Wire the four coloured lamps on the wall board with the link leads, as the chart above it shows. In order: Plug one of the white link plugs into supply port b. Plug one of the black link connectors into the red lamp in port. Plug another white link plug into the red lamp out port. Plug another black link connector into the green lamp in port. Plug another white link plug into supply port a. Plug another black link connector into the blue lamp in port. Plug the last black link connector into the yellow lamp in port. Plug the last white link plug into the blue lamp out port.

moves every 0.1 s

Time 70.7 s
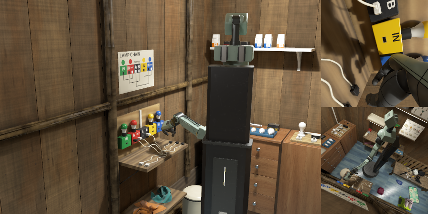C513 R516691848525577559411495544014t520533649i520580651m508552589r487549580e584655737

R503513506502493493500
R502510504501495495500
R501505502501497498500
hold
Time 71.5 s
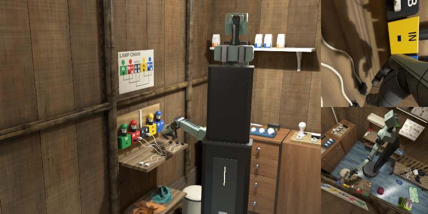C513 R516699848526574562408500539014t520533649i520580651m508552589r487549580e584655737

R499520497
R500515498
R500509499
hold
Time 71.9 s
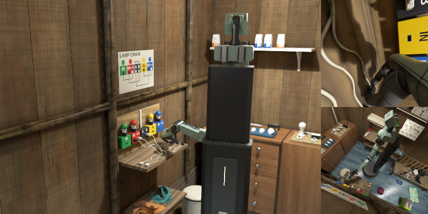C513 R516705848526574562408500539014t519533649i520580651m508552589r487549580e584656737

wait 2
Rt500504500i501494500
Rt500506500i501493500
Ri501492500
Rt500501500i501496499
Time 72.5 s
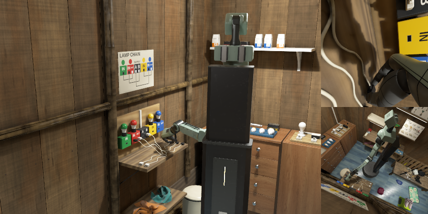C513 R516705848526574562408500539010t520536649i521576651m507552589r487549580e584656737

Rt500507498i501491497m500500499r500500499
Rt501513496i502486495m501500496r500500496
Rt502517495i503484495
Rt502512497i502489497m500500496r500500496
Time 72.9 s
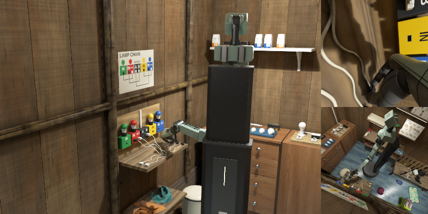C513 R516705848526574562408500539008t519536649i521574650m508553586r487549576e584656737

Rt501507498i501493498m500500496r500500497
R500501500t501509498i501491498m500500496r500500497
Rt501507498i501493498m500500496r500500497
Rt501509498i501492498m500500496r500501497
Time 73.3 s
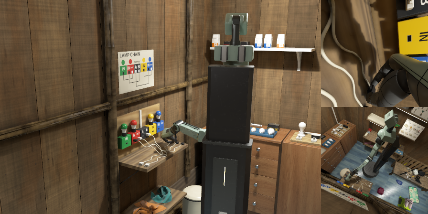C513 R516705848526574562408499539009t520536649i521574651m508553582r487549573e584656737

Rt501510497i501491497m500500496r500501497
R500498500t501512497i501490497m500500497r500501497
R500490500i502489497m500501497r500501497
R499480499500499500500t501507498i501493498
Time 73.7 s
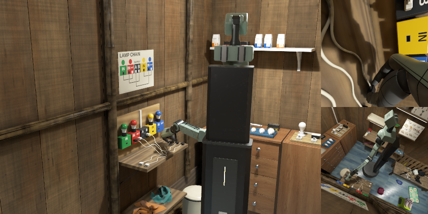C513 R516703848526574562408500539009t519536649i521574650m508553577r487550569e584656737

R498471494500495500500r500501499
R496465488500491500500
R494458484500487500500t501509498i501492498
R492455479500485500500t501511497i501490497
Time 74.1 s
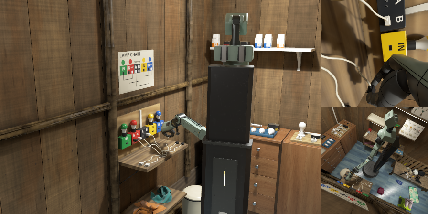C513 R513688843517574565404499527009t520536648i521574650m508554576r487551568e586657734

R489458474499483500500t502512497i502489497
R485464470499482499500t502514496i502487496r500501500
R481473465500482499500t502515496i502486496
R478482461499482500500t502516496i502485495
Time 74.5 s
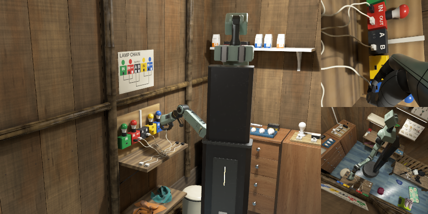C513 R507673830500574568400500501009t520537648i521574650m508554576r487552568e587657732

R475489458499483500500
R474494456499483500500
R473497455499483500500
R473497456499483500500
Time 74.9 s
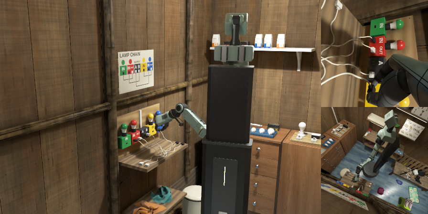C513 R496669813485574566402500478008t520537648i521574650m508554576r487552568e588658728

R473497456500483501500
R473497456500483501500
R473497456499483500500
R473497457499483500500
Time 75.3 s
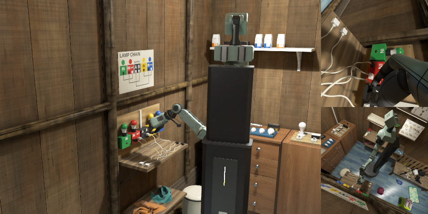C513 R484668793469574560411500454008t520537649i521574650m508554576r487552568e586658726

R472497458499483500500
R470498458499483500500
R468499460499483501500
R466499464499483501500
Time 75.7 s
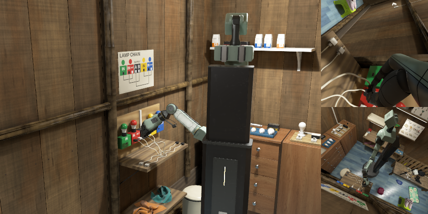C513 R469667772454574549427500431008t520537649i521574650m508554576r487552568e581657726

R464501471499484500500
R464503479499486500500
R468504487499489500500
R475504494500493501500
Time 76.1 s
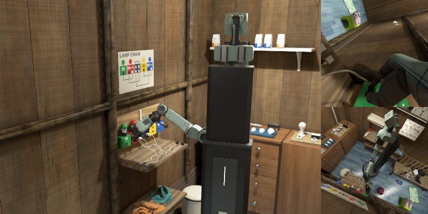C513 R454668761445574538443500418008t520537649i521574650m508554576r487552568e570653729

R484503501500497501500
R491503503
R496501503t502515496i502486496
Rt502510497i502490497r500500499
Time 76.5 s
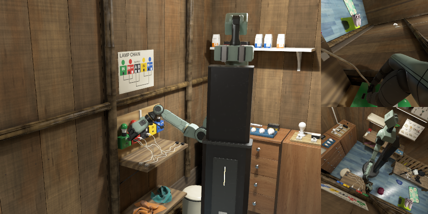C513 R449669762444574537445499416008t520537649i521574650m508554576r487552568e566652731

Rt501507498i501493498
Rr499500500
R500502500500499500500
R501509501500496502500m500500501
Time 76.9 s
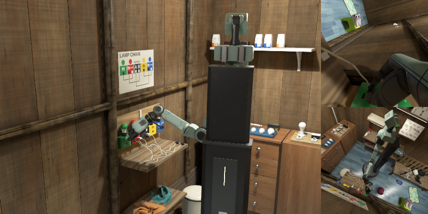C513 R449669762443574536446499416009t520536648i521575650m508554576r486552567e566652731

R501516503501494503500
R501521503501493504500
R500519503501494504500r501499501
R499513503501496503500
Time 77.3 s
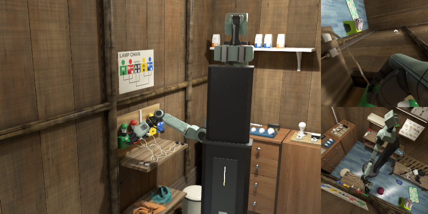C513 R449677763436570531454498411009t520536648i521575650m508554577r486552568e569652731

R498505503501497502500
R497501502
R497500502
hold
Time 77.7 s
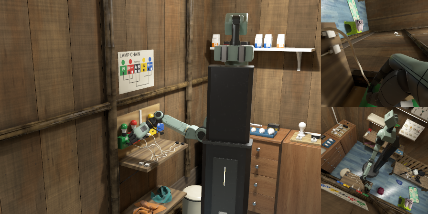C513 R447679764434569530456498410009t520536648i521575650m508554577r487551568e568652732

R499500501
R500501501
R500501502
R500501502500501499500
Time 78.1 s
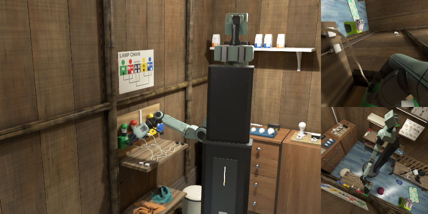C513 R447679764434569530456498410009t520536648i521575650m508554577r487551568e567652733

R500500501499502499500
R498499500498504498500
R497498499498506497500
R496497498498506496500
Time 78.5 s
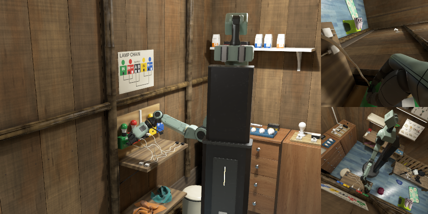C513 R447679765438571532452497412009t520536648i521575650m508554577r487551568e567651732

R496497499499505497500
hold
R499500500500501500500t500509498i501491498
Rt501511497i502489497m500500499r500501499
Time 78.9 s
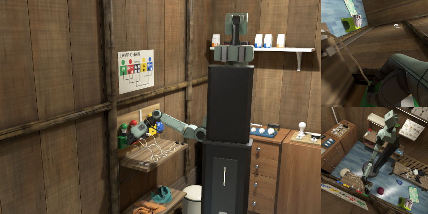C513 R446678764442574534447498415009t521536648i521575650m508554577r487551568e566651732

Rt501513497i502488497
R499500501t501517495i502483495
R497500502501499499500t502524492i504476491
R496500503502498499500
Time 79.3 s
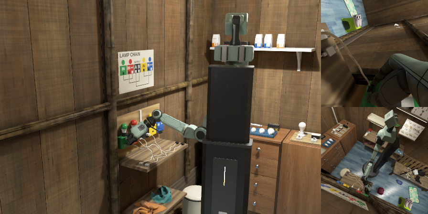C513 R446678764442574534447498415008t521537648i521574650m508554576r487552567e565651732

R495501504502497499500
R494502505502496498500
R493501505502497498500
R492501505502497499500
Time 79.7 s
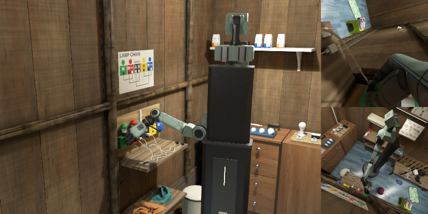C513 R445678765443575534451502413008t522537648i522574650m508554576r487552567e562649734

R492501505502498500500
R491502506502499500500
R492503506
R493502505
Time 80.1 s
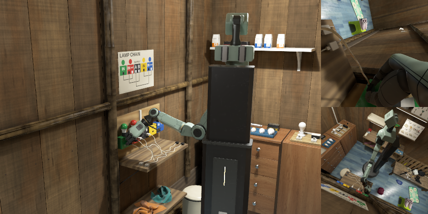C513 R444678766442574534454504412008t524537648i522574650m508554576r487552567e561648735

hold
R494502504499502501500
R497501502498503502500
R500501500497503502500
